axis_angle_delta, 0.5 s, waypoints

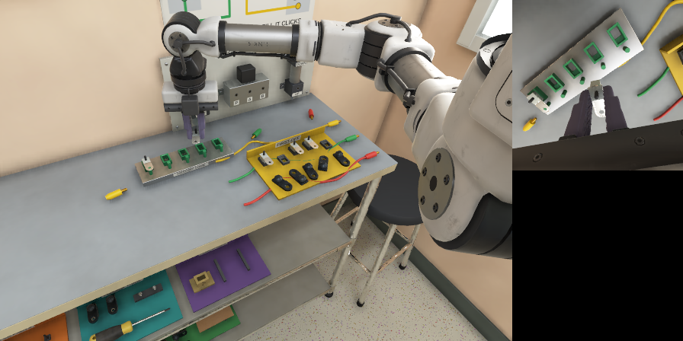R 737 194 105, 0 0 -100, -21 -98 0, 17. Base. Camera 134 255 561, 68 -24 -69, -30 -95 3

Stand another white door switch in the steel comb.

position: 1.6 7.5 -2.0; rotation: 0.01 0.00 1.00 23.1; gripper: 0.0
base: 0.0 0.0 0.0
